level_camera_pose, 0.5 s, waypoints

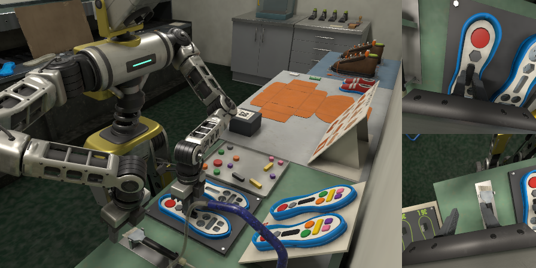R -198 585 529, -25 96 16, 55 0 84, 50. L -40 668 680, 0 100 0, 55 0 84, 15. Base. Camera 1512, 0 51 86, 100 1 0
R450646382475596516555500584050 L490667420500600500555500584015 B500500500

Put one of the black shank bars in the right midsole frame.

R450646382475595516555500584050 L490668420500600500555501584030
